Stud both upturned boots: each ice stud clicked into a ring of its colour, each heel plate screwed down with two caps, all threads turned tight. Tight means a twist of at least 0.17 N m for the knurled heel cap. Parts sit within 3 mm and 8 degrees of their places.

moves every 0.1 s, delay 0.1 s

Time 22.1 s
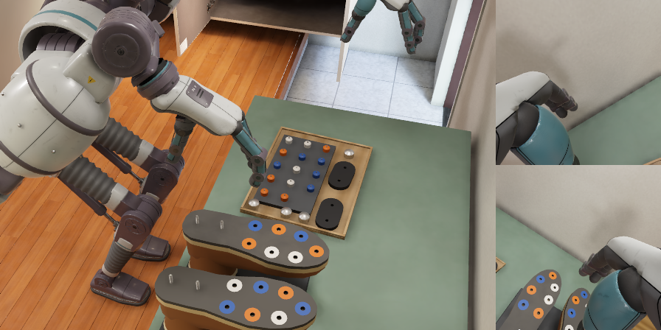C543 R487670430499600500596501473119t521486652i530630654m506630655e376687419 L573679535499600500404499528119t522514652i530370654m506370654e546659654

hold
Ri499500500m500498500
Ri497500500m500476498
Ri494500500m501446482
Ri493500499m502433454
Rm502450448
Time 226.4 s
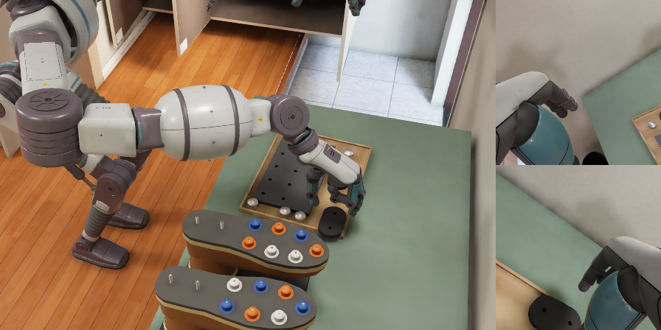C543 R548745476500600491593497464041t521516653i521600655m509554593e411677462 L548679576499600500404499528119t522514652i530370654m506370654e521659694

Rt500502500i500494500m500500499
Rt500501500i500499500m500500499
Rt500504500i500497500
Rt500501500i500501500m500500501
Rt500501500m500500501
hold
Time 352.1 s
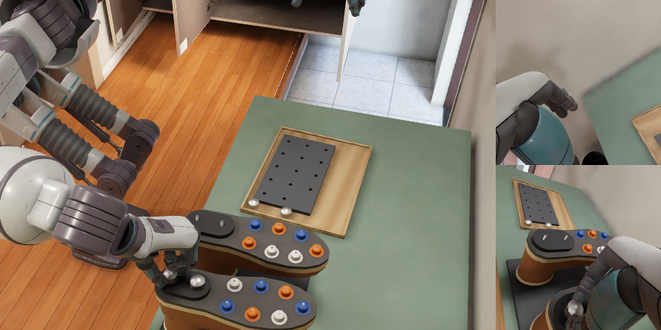C543 R466716409498600500595502532008t521537653i525575655m509556579e356687459 L548679576499600500404499528119t522514652i530370654m506370654e521660694

R499499499500546498500
R499499500500544498500
R499499500499544498500
R500499500499544499500
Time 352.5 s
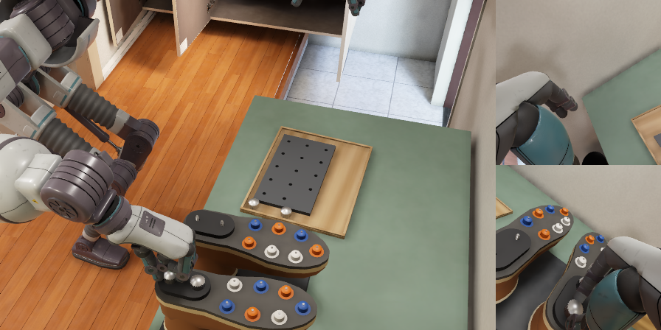C543 R466716409499600501595501468008t521537653i525575655m509556579e343692461 L548679576499600500404499528119t522514652i530370654m506370654e521659694

R500499500499544499500
R500499500499544499500
R500499500499546500500
R500499500500549500500t505517495m500500499
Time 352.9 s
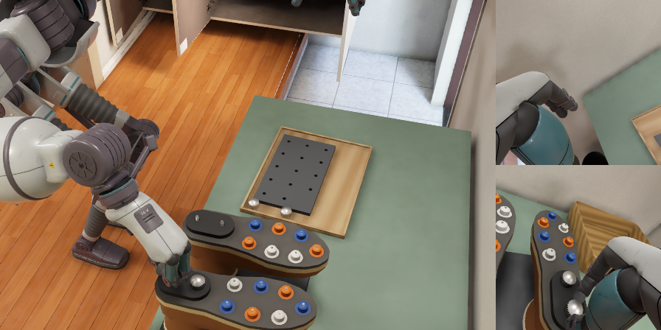C543 R465716409500600501556501417008t521537653i525575655m509556579e343692461 L548678576499600500404499528119t522514652i530370654m506370654e521659694

R501500500500551500500
R501500500499553500500
R501499500499553501500
R502499500500552502500
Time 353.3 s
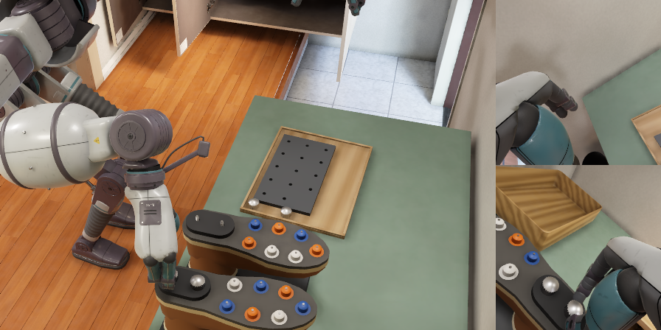C543 R465716409502600501485501401009t521536653i525575655m509556578e357687458 L548678576499600500404499528119t522514652i530370654m506370654e521659694

R502499500500539502500
R502499500499521502500e523490498 Le499500500
R501499499499511501500
R501499499500509500500
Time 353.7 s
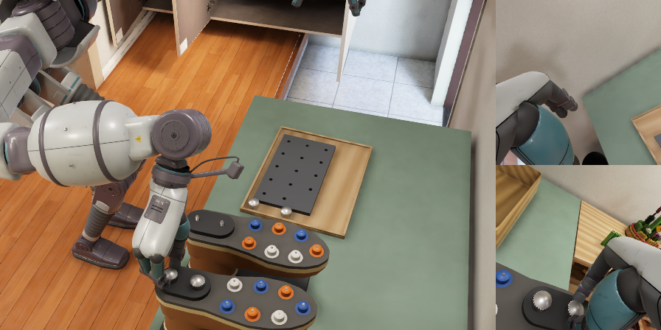C543 R465716410501600500449500414008t520536653i524575655m509556578e368683457 L548679576499600500404499528119t522514652i530370654m506370654e521659694

R502500499500508500500e510490501
R502500499500508501500e508485501
R501499499500508500500t507518495e507481502
R502499499500508500500
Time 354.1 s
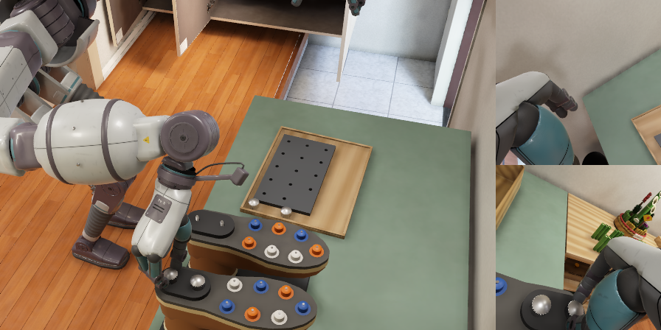C543 R465716410500600500439500421008t520537653i524575655m509556578e371678457 L548678576499600500404499528119t522514652i530370654m506370654e521659694

R501499498500508500500e506485502
R501499498
hold
hold
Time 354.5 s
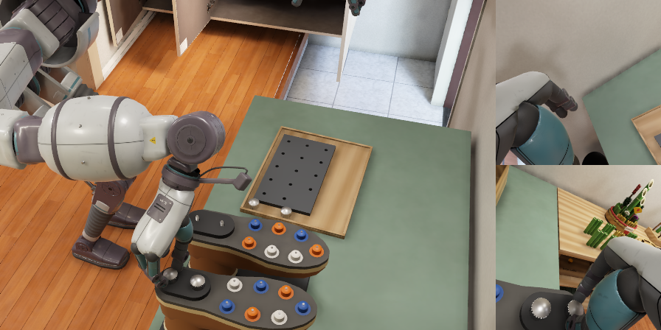C543 R465716410500600500434500425008t520537653i524575655m509556578e372674458 L548678576499600500404499528119t522514652i530370654m506370654e521659694

Rt506516496i501487496
R501498498t503507498i500494498
Rt500499500i501500500
R501498498500498500500i501501500
R501498499500486500500
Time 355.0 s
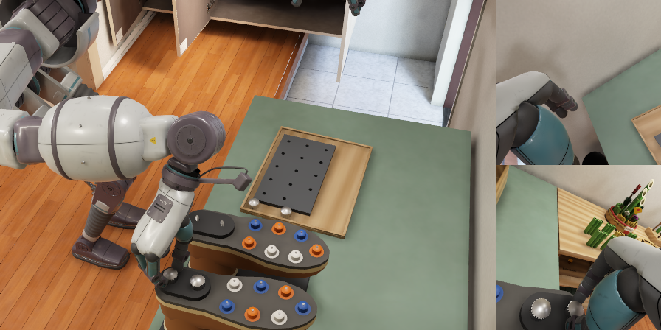C543 R465716410500600500434500425011t520534653i524576655m509556578e372674458 L548679576499600500404499528119t522514652i530370654m506370654e521659694

R501499499500473500500t501500500i500501500e476522498
R500499499500461499500t501499500i500502500
R499499498500454499500t501495500i499506500m500499502
R499497499499450499500i498507499m500499507
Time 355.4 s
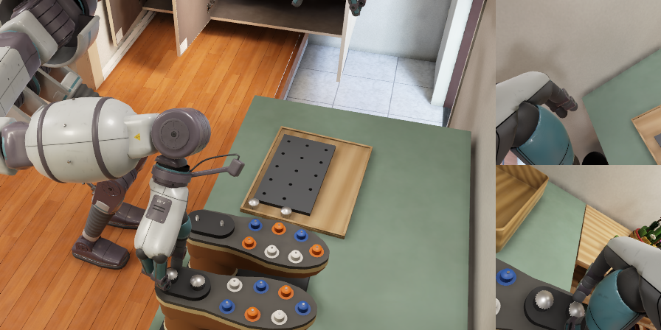C543 R465716409500600501472500404013t521533653i524578655m509556578e360684458 L548679576499600500404499528119t522514652i530370654m506370654e521659694

R500497500499448499500m500498509
R501498500500448499500t501500500i499502500m500499509
R501499499500449499500t500502500m500500506
R500500499500452498500t500503500m500501504
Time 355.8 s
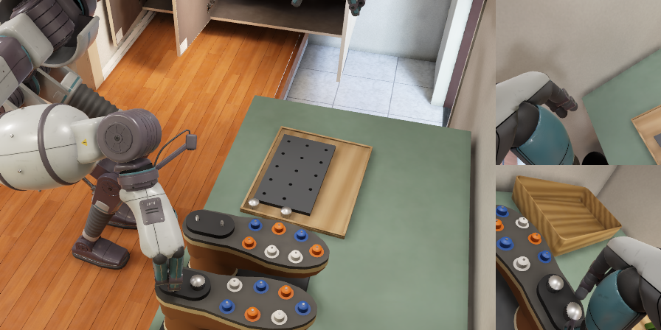C543 R466715409498600500544501410019t521530653i523585655m509553588e346692461 L548679576499600500404499528119t522514652i530370654m506370654e521659694

R500500499501454498500t500502500m500500503
R501499500501456499500m500500503
R502499500501457499500
R502500500501458499500
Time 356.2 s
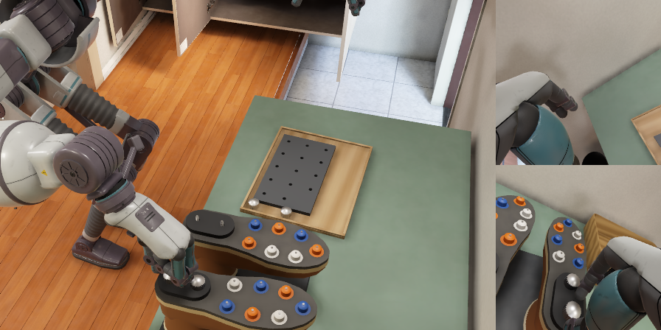C543 R466715409499600500590501457017t521532653i523584655m509554592e343693461 L548679576499600500404499528119t522514652i530370654m506370654e521659694

R501500500501457499500
R501500501501455499500
R501500501501453500500
R501500501500451500500
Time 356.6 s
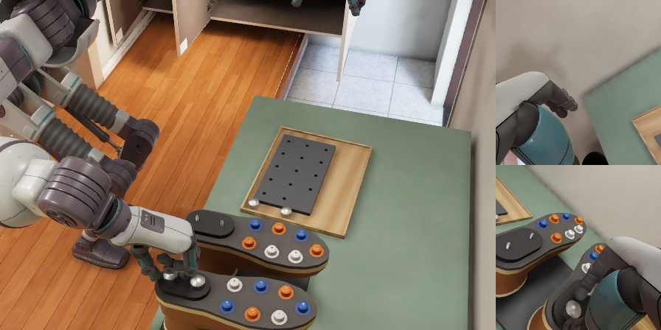C543 R466715409500600500598500519017t521532653i523584655m509554593e353688459 L548679576499600500404499528119t522514652i530370654m506370654e521659694

R502501502500450501500
R502501502500448501500
R502501502500447501500e566479499
R501501502500447502500
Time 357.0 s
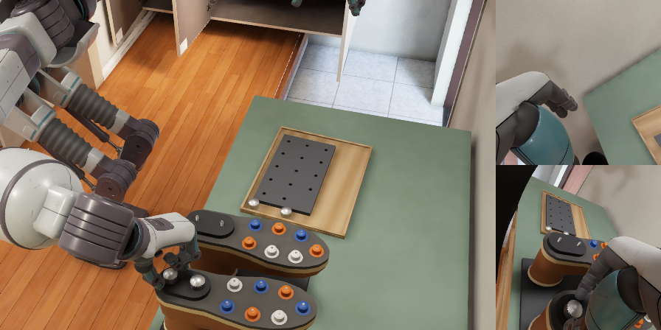C543 R466715409501600499559500580017t521532653i523584655m509554593e376680457 L548679576499600500404499528119t522514652i530370654m506370654e521659694

R501501502500456502500t500504500i500496500e554479506
R501501503500471502500t500505500i501494500e536475506
R500499501500482502500t500505500e524470507
R499498500500485502500t499506500i500499500e520470509
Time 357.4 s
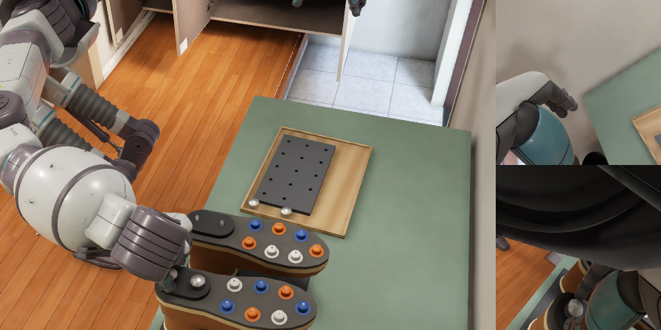C543 R467716410501600500509500600013t522534654i523581655m509554593e392671459 L548679576499600500404499528119t522514652i530370654m506370654e521660694

R500499500500486501500t500501500i500498500e519470509
R499501500499490501500t500507498i501493498m500500499e513480506
R500500500t501513496i502487496m500500496
Rt502517495i503484495
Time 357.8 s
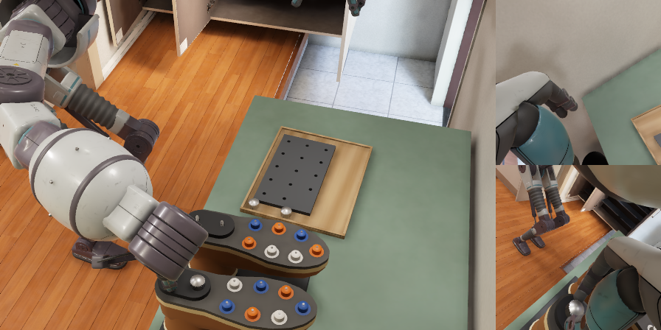C543 R466716410500600500492500600009t522537653i524578655m509554592e397662461 L548679576499600500404499528119t522514652i530370654m506370654e521659694

Rt501516495m500500496
Ri502485496m500500496
Rm500500496
Rm500500496
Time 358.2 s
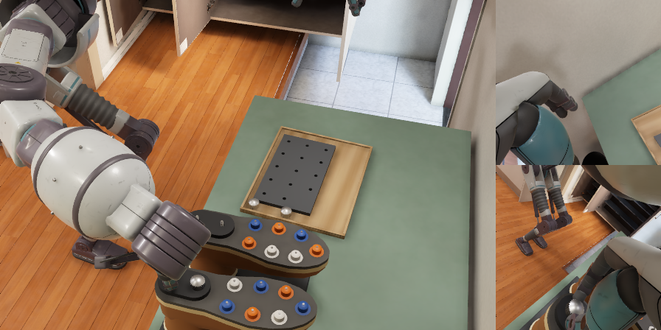C543 R466716410500600500492500600007t521538653i524577655m509554587e397662461 L548679576499600500404499528119t522514652i530370654m506370654e521659694

hold
Rm500500496
R500499501
Rt502516496m500500496
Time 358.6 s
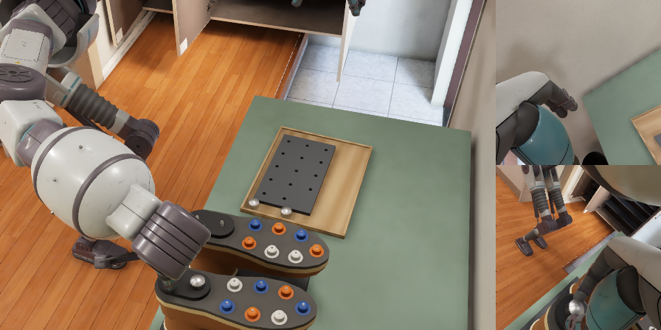C543 R466716410500600500492500600007t521538653i524576655m509554583e397662461 L548679576499600500404499528119t522514652i530370654m506370654e521659694

hold
Rm500501498
hold
R500499500500503500500
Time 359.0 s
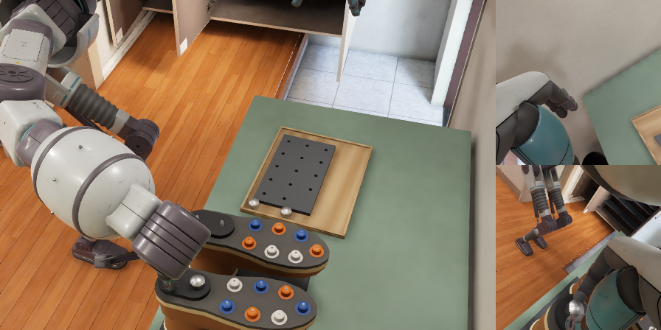C543 R466716410500600500492500600008t521537653i524576655m509555579e397662461 L548679576499600500404499528119t522514652i530370654m506370654e521659694

R500499500500515500500e485510495
R500499500500528500500e468522491
R500500499501541499500e453531488
R500500499501549499500e441537490
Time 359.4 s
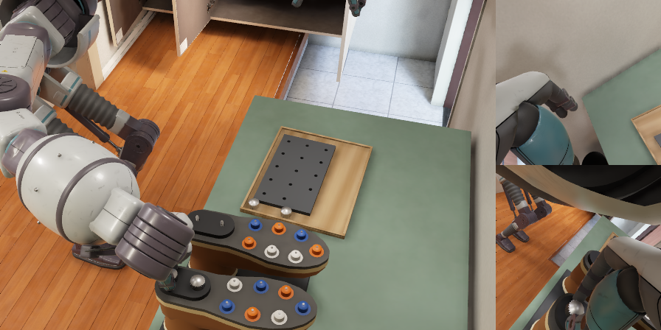C543 R466716410498600500529501596008t521537653i524576655m509555579e385670459 L548679576499600500404499528119t522514652i530370654m506370654e521659694

R500500499500552499500e436542493
R500500499500553498500
R500499498500552498500
R499499498500550498500
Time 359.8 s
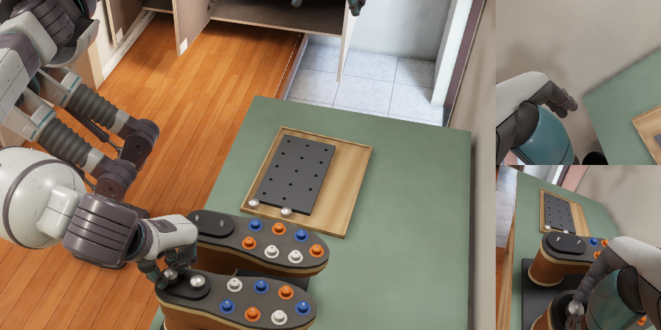C543 R466716410498600500587502550008t521537653i524576655m509555579e361684458 L548679576499600500404499528119t522514652i530370654m506370654e521659694

R499499499500548498500
R499499499499545498500
R500499499499544498500
R500499499500544499500
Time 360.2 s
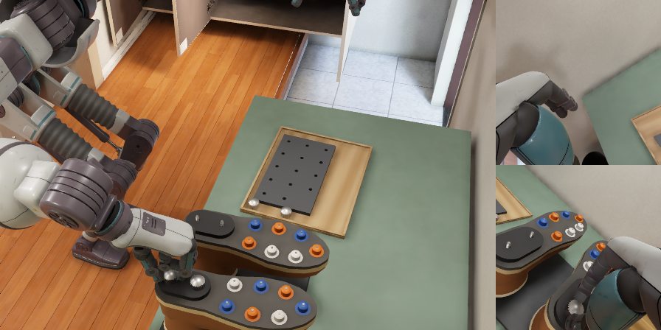C543 R466716409499600501599501485008t521537653i524576655m509555579e345692461 L548679576499600500404499528119t522514652i530370654m506370654e521659694

R499499499500543499500
R500499499499543499500
R499499500499544500500
R499498500500546500500
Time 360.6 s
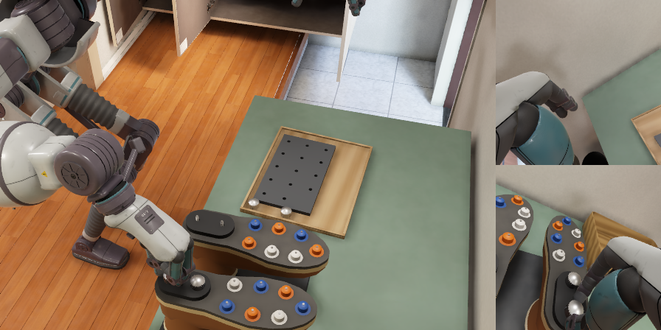C543 R465716409500600501570500429008t521537653i524576655m509555579e342692462 L548679576499600500404499528119t522514652i530370654m506370654e521659694

R500499499500548500500
R500499500500550500500
R499499500500552501500
R500499500500553501500t503517495m500501499
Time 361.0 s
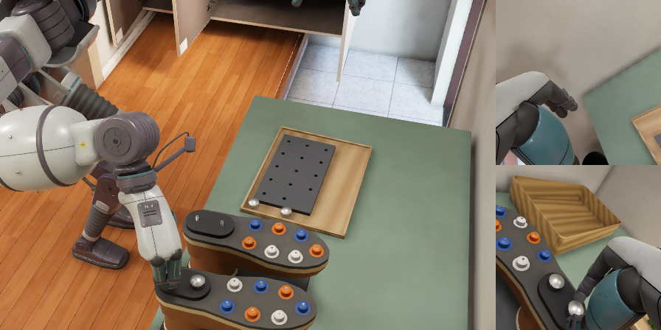C543 R465716409502600501506501400008t521537654i524575655m509555579e352688459 L548679576499600500404499528119t522514652i530370654m506370654e521659694

R500499500500552502500
R500499500500540502500e541486496 Le500501500
R500499500500523502500
R499499500500512501500
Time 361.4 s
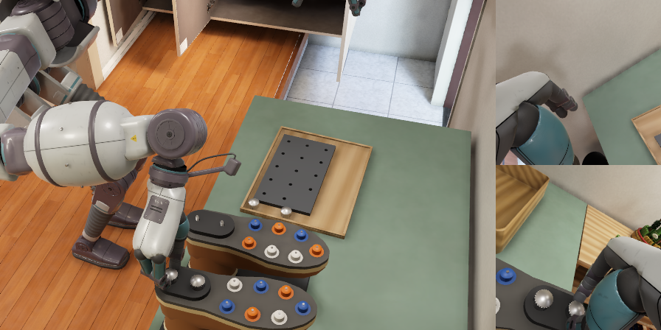C543 R465716409501600499451500413009t520536653i524575655m509556578e367683457 L548679576499600500404499528119t522514652i530370654m506370654e521659694

R499499500501508501500e510493500 Le500501500
R501499500501508501500
R501499500501508501500t505518495i502488496e508485501 Le499500500
R500499500501508501500e506481502
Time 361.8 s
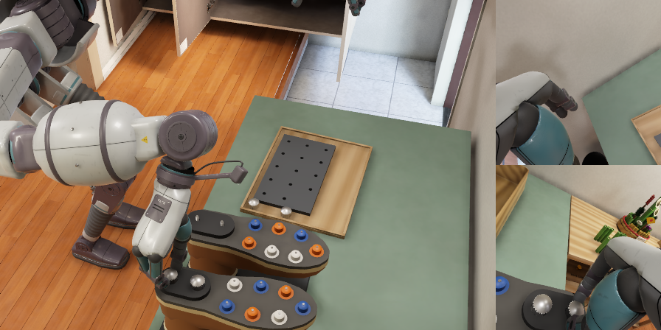C543 R465716410501600499441500419009t520537653i524575655m509556578e370681457 L548679576499600500404499528119t522514652i530370654m506370654e521659694

R499498500501508500500e506478502
R499498499501508500500
Re505489501
hold
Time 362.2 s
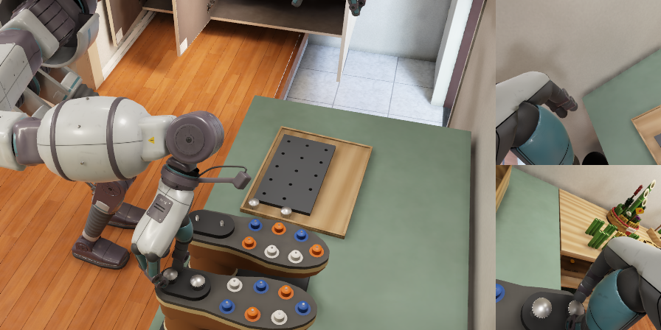C543 R465716410501600499434500425009t521537653i524575655m509556578e372675458 L548679576499600500404499528119t522514652i530370654m506370654e521659694

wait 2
Rt503511497i501492497
Rt501503499i500498499
R500497499t500499500i500501500
R500497499500498500500
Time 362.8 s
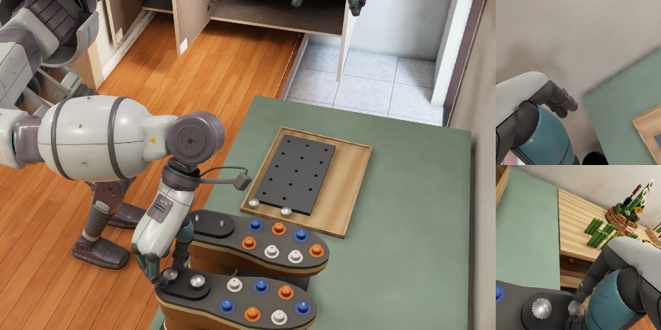C543 R465716410501600499434500425011t520535653i524576654m509556578e372674458 L548679576499600500404499528119t522514652i530370654m506370654e521659694

R500498500500487500500i500501500e489511499
R500500500501473501500t501500500i500501500e477524498
R500501499501461500500t501497500i500503500
R499500498500454500500t500495500i499506500m500499505
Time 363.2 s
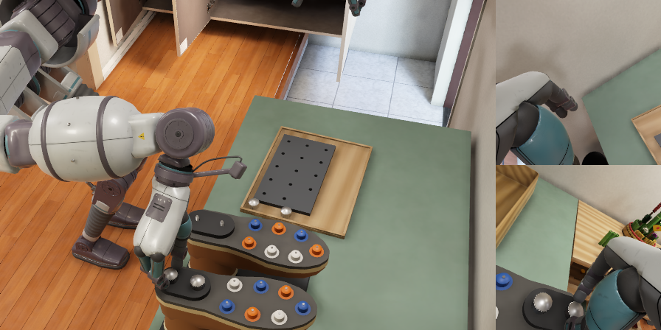C543 R465716409500600500463500407013t521534653i524578655m509556578e364681458 L548679576499600500404499528119t522514652i530370654m506370654e521659694

R499498499499450499500t500496500m500498509
R500498500500449499500t500499500m500499510
R501499500500449499500t501502500m500498506
R501500500500450499500m500499504
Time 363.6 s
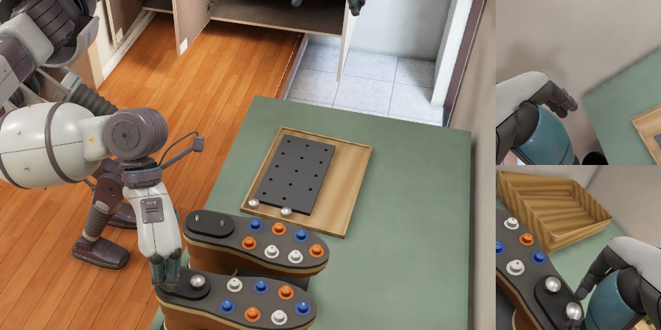C543 R465715409499600500535500406018t521531653i523584655m509554588e348691460 L548679576499600500404499528119t522514652i530370654m506370654e521659694

R501500500500451499500m500500503
R501500499501453499500
R501500500501455498500m499501502
R501500500501456498500m499501502
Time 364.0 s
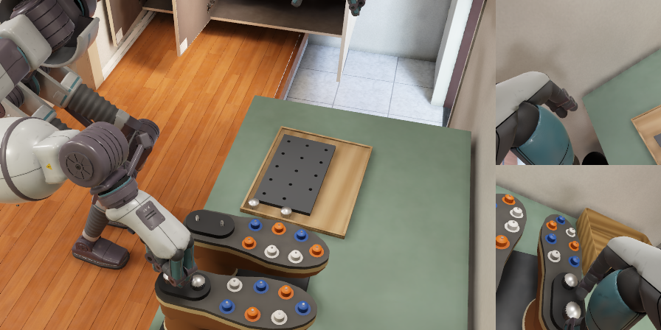C543 R466715409499600499586501449016t522532653i523584655m509554591e343693462 L548679576499600500404499528119t522514652i530370654m506370654e521659694

R501501500501456499500
R501501500501456500500
R502500501501455500500
R502500501501453500500
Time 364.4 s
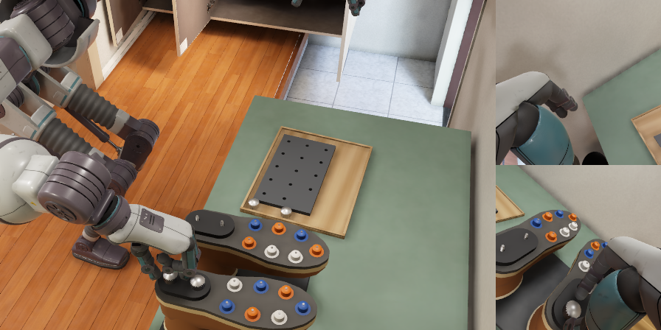C543 R466715409499600499599501511017t522532653i523584655m508555592e349689460 L548679576499600500404499528119t522514652i530370654m506370654e521659694

R502500502501451500500
R502501502501450501500e553476495
R502502502501449501500
R501500502500448501500e563475500
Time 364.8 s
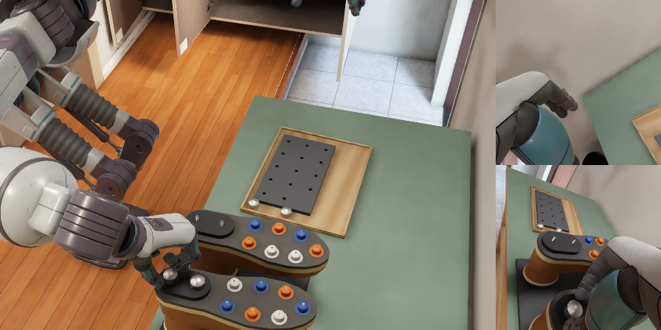C543 R466715409501600499567500574017t522532653i523584655m508555592e369681457 L548678576499600500404499528119t522514652i530370654m506370654e521658694

R501502502500448501500t500501500
R501499501500459501500t500505500i501496500
R502500502500473502500i501495500e534487505
R500500502500483502500t500505500e523481504
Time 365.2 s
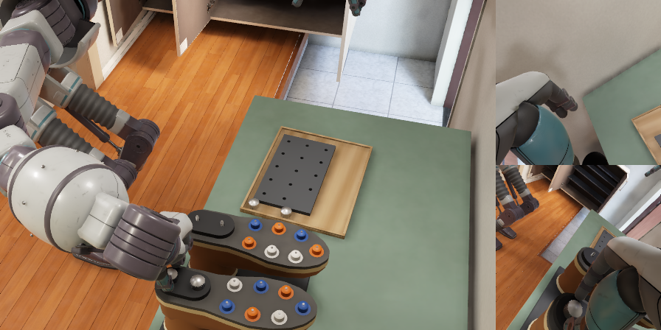C543 R466716410501600500515500599012t522535654i523581655m508555592e389675458 L548679576499600500404499528119t522514652i530370654m506370654e521659694

R500500501500486501500t499500500i500495500e519473506
R499500500500487501500t500500499i500496500e516472508
R500499500499491501500i500495500
R500500500t500505499i500498499
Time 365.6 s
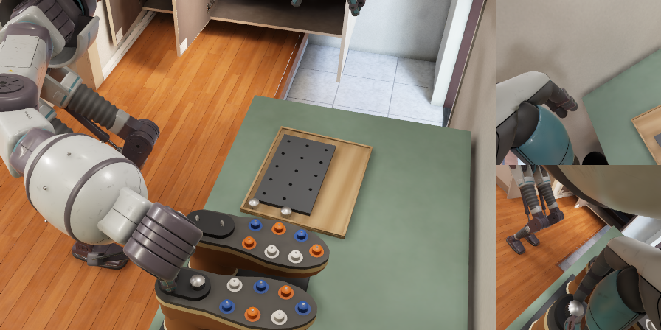C543 R466716410500600500497500600011t521535653i524578655m508555592e395665460 L548679576499600500404499528119t522514652i530370654m506370654e521659694

Rt501512498i501492498m500500498
R500501500500502500500t501518496i502487496m501500496
R500500500501512500500t502518495i503485495
R500500500501525500500t502518495i503484495m500500496e474518493
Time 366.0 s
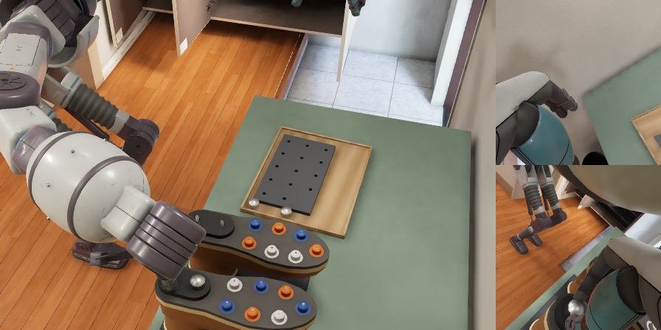C543 R466716410500600500503500600008t521537653i524576655m509555589e393666460 L548679576499600500404499528119t522514652i530370654m506370654e521659694

R500501500500538500500m500500496e456530490
R500501499500547499500m500500496e444537490
R500500499501551499500i501486495m500500496e439538494
R500500498501552498500
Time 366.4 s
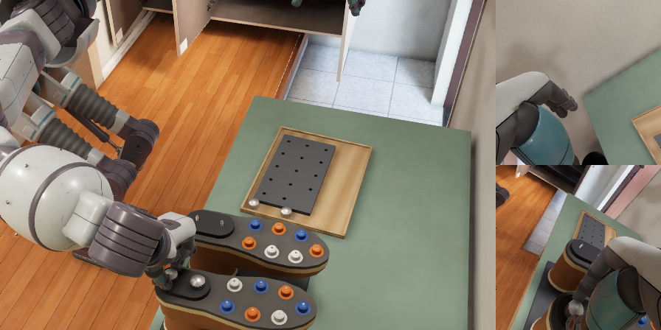C543 R466716410498600500561501579008t520537653i524576655m509555584e373679457 L548678576499600500404499528119t522514652i530370654m506370654e521659694

R500500498500552498500t504518495m500500496
R499499499500552498500
R499499499500549498500m500500496
R500499499500546498500
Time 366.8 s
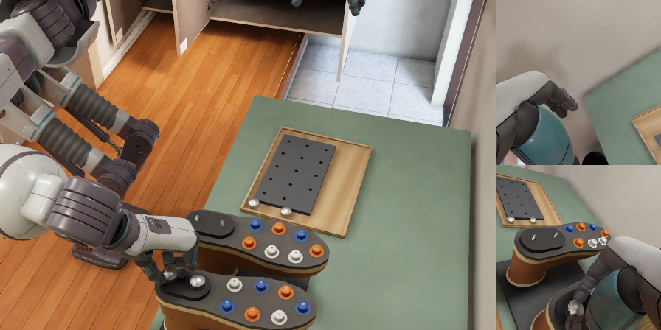C543 R466716409498600501599502517008t521538653i524577654m509555580e351688459 L548679576499600500404499528119t522514652i530370654m506370654e521659694

R500499499500544498500
R500499500499543498500
R500499500499543498500
R500499500500543499500
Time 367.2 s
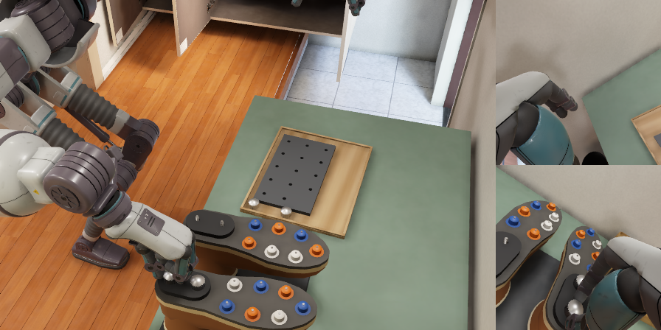C543 R466716409499600501589501455008t521537653i524576654m509555579e342692462 L548679576499600500404499528119t522514652i530370654m506370654e521659694

R500499499500544500500
R500499500500546500500
R500499500499547500500
R500499500499544500500
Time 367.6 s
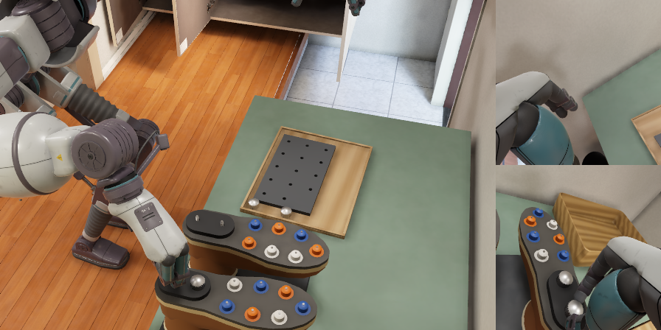C543 R465716409501600501543501410008t521537653i524576654m509555579e345690461 L548679576499600500404499528119t522514652i530370654m506370654e521659694

R500499499500537501500
R501499499500524501500
R501499499
hold
